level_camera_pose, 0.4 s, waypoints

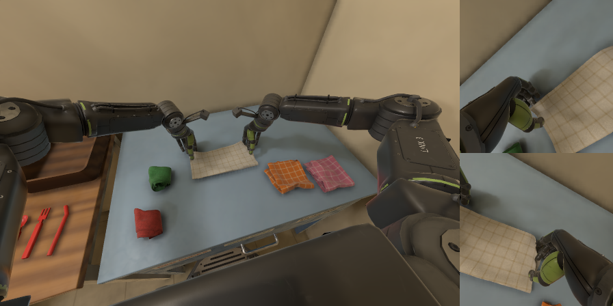R 74 517 427, -11 91 -41, -17 39 91, 40, tips 9 17 124, 22 88 129, 4 57 126, -13 65 121, -28 67 110. L -149 519 404, 16 92 -36, 16 -38 -91, 33, tips 8 -17 124, 21 -74 126, 4 -57 125, -13 -65 122, -28 -67 109. Base. Head -15 52. Camera 1370, 0 79 61, 100 0 0
R519629357489591459483539591040t500500500i500500500m500500500r500500500l500500500 L463630351516592464516462409033t500500500i500500500m500500500r500500500l500500500 B500500500 E500500

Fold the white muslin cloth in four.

R518623360489591459483539591043i500503499 L461623354516592464516462409033m500499501
